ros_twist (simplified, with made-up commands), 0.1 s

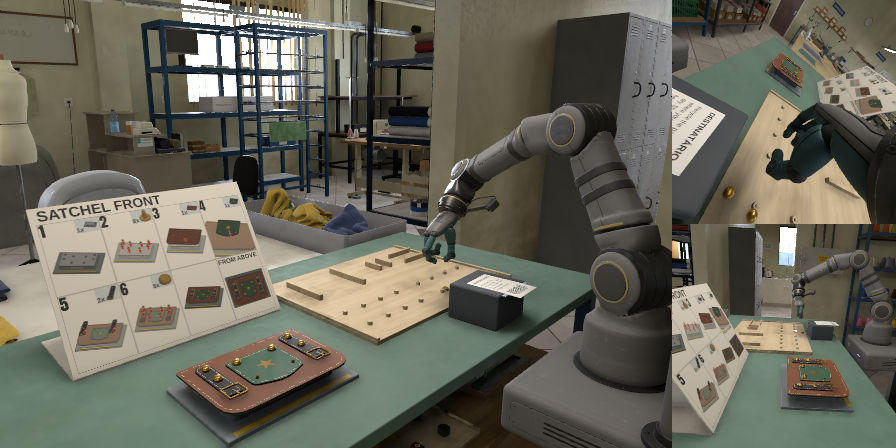R 443 -22 96, -14 10 -99, 19 98 7, 11, tips 14 22 91, 14 56 92, 5 36 62. Base. Camera -171 876 450, 70 -67 -24, -69 -72 -1

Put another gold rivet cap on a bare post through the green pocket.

twist: {linear: {x: -0.009, y: -0.080, z: -0.152}, angular: {x: 0.00, y: 0.00, z: 0.00}}
gripper: {position: 0.012}
thumb: {thumb_x: 0.000, thumb_y: 0.000, thumb_z: 0.000}
index: {index_x: 0.000, index_y: 0.000, index_z: 0.000}
middle: {middle_x: 0.000, middle_y: 0.000, middle_z: 0.000}
cmd_vel: {linear: {x: 0.000, y: 0.000}, angular: {z: 0.00}}
